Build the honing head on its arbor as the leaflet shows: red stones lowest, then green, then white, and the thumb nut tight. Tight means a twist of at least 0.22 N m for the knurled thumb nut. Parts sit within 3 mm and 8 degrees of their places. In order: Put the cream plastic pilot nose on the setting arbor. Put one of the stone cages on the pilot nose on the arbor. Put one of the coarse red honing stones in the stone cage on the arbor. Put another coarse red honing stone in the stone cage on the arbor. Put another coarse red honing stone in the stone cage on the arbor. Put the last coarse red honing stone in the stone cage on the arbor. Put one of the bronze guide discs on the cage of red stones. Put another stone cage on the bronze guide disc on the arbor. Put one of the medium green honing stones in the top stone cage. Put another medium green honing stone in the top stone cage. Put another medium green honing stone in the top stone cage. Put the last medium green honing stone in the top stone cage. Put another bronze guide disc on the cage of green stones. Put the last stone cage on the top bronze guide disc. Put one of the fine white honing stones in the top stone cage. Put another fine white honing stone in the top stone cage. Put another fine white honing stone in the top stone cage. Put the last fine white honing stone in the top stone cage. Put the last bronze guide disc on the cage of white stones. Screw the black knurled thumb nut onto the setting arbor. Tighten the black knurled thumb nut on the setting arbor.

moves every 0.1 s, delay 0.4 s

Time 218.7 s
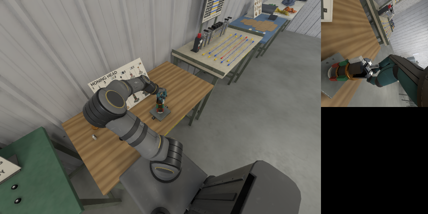C553 R506648376523595478571499570000t513530605i514547606m505538553e464566298

Rt500499500i500501500
R500500501t500498500i500502500
Rt500498500i500502500
R500498500t500497500i500503500
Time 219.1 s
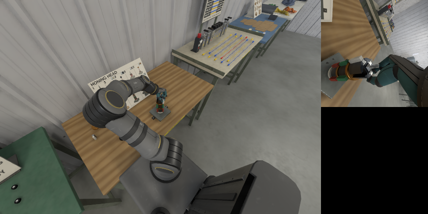C553 R506648376523595478571499570001t513529605i514548606m505538553e464566298

R502494499t500492500i499509499m500500502
R503489496500499500500t500492500i499510499m500501504
R500481493499496501500m500500504
R493477490499490503500t500498500
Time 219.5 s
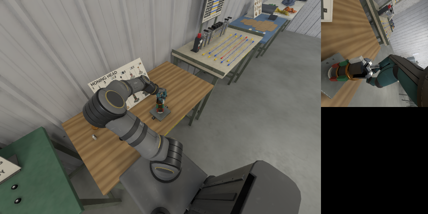C553 R506648376523595478571499570004t513527605i514550606m505538553e464566298

R477479490497480505500m500499505
R459486492496471508500
R442492495494463509500m500499504
R432496497492459510500
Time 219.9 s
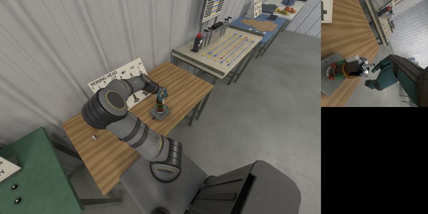C553 R506644375523595479569499572017t513519605i513559605m505538557e466564296

R428498496491457510500
R427499493491456509500
R429499489491455508500
R429499486491455506500
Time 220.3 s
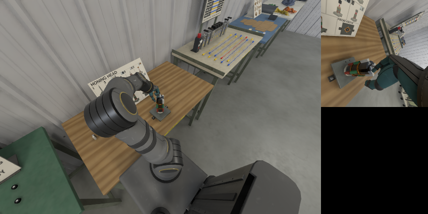C553 R492639372522596482540508591017t513519605i513560605m505537562e476555287

R430499483491455505500
R430499481492455505500
R432500476493454506500
R434500473495454508500
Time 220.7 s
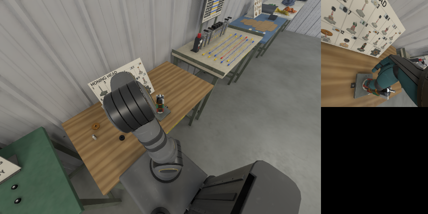C553 R467639369522596483487520597016t513519605i513560605m505536562e486550288

R436501469497454509500
R438503467497454510500
R440510465497455511500
R444520465496457511500
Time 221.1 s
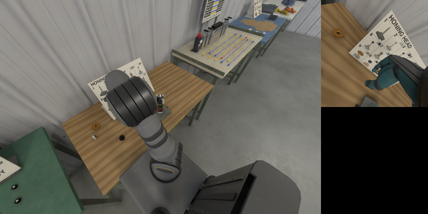C553 R443639362526596487438526574016t513519605i513560605m505536562e487551291

R448535464495460511500
R452547463493462510500e469526529
R454555463492463510500
R456557463492464509500
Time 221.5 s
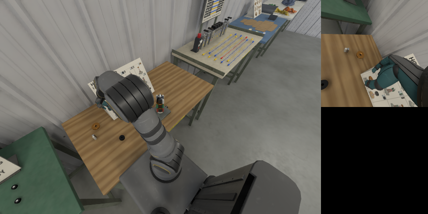C553 R422640351519598497406519529016t513519605i513560605m505536562e484552295

R461556467492468508500
R468553471493474506500
R479542480495483504500
R489531489497490503500
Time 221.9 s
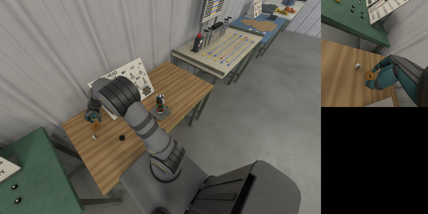C553 R405656338510599497402510483016t513519605i513560605m505536562e475560303

R496516496
R499507499
hold
hold
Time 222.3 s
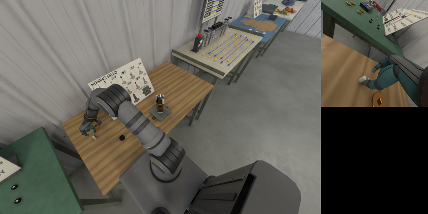C553 R394673328506600492411502454016t513519605i513560605m505536562e464575313

hold
hold
hold
hold
hold
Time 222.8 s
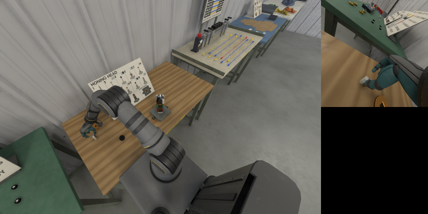C553 R393676328505600491412500452016t513519605i513560605m505536562e463579314

hold
R501509500t500504500i500498500
R501518499t500506500i500495500
R501521499500499500500t500506500
R500517500t500505500i500495500
R500509500t500505500i500495500
Rt500505500i500495500
R501501500t500506500i500495500
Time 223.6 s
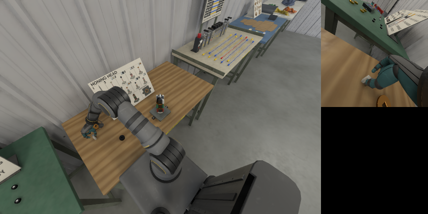C553 R393679327505599491412500452011t513523605i513558605m505536562e462580315

Rt499506500i500495500
Rt499506500i500495500
Rt500504499i500497499
Rt501508497i501493497m500500498
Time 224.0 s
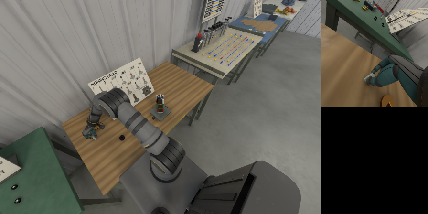C553 R393683327505600491412500452003t513529605i513552605m505536562e461583316

Rt501508496i501492497m500500497
Rt501510496i502490497
Rt501510497m500500497
Rm500500497
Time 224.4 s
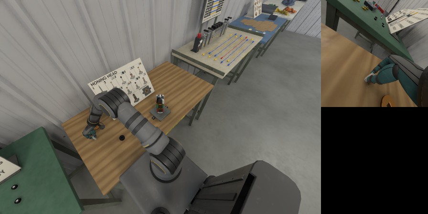C553 R393683327505600491412500452000t513531606i513550606m505536562e461583316

hold
hold
R500493501m500500497
R502486501
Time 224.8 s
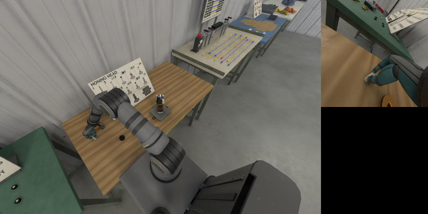C553 R393683327505600491412500452000t513532605i514549606m505537559e461583316

R509475505500501500500
R520468510500502500500e515473493
R537464518500507499500m500501499
R551465524500513499500
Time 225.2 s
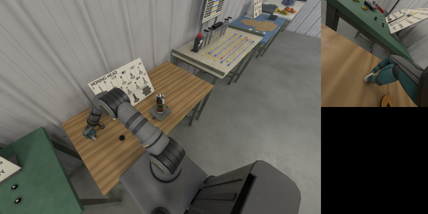C553 R393682327505600491412500452000t513532605i514550606m505537556e461583316

R561468529501520498500
R566470531501525497500
R568471532501528497500
R569471532501529496500
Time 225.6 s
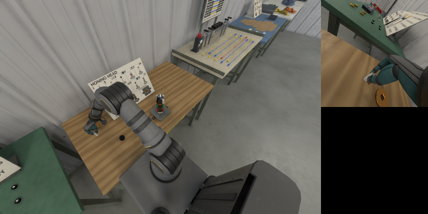C553 R401671331505600492410501456000t513532605i514550606m505537554e466574314

R569471533501530496500
R569471533501530496500
R569471533500530496500
R569470533500529496500
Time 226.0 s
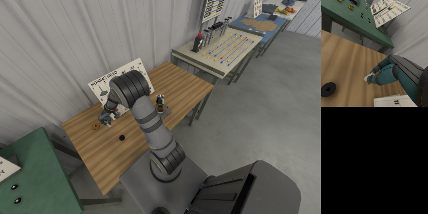C553 R424661342504600492401503484000t513532605i514550606m505538554e481560311

R568470533500529496500
R568470533500529496500
R568471534499530496500
R569472534499529496500
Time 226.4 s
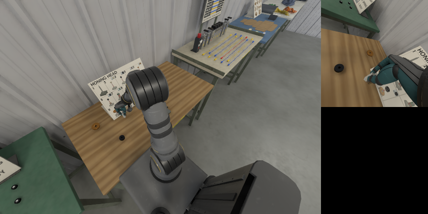C553 R447651353505599491402507520000t513532605i514550606m505538554e494552302

R566474533499524496500t503510497i501491497
R561478530499518497500
R549488526499511498500
R536499521
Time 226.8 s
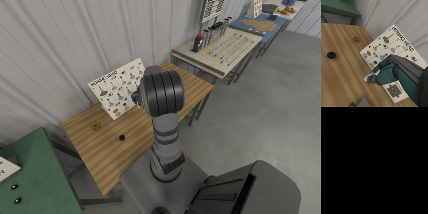C553 R470641364505599488415511552000t513532605i514550606m505538554e502548295

R522507515500502499500
R511509509
R504506504
R501503502t500509497
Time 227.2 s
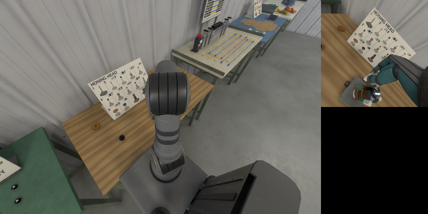C553 R490634373505599486428513568000t514532605i514550606m505538554e505548295

hold
hold
hold
hold
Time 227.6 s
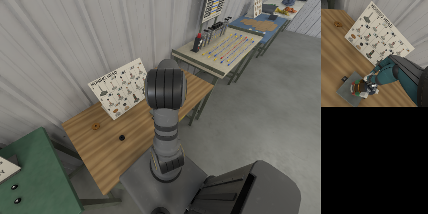C553 R495637376506599486429514569000t514532605i514550606m505538554e504549299

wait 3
R500501500502500501500
R501504500503500502500
R501505500
R500504501
